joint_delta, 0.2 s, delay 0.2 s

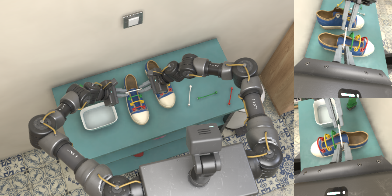R joints 79 15 -103 80 -31 7 59, 582 51 904, 8 69 -72, 99 4 15, 10. L joints 78 41 -105 90 -26 17 50, 578 137 905, 13 -73 -67, -99 -4 -15, 10. Torso joints 779. Base. Camera -175 261 2674, 37 -11 -92, -23 -97 3

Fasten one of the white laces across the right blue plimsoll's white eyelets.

R492481495470501510490490 L488482499478505504492490 B500500500
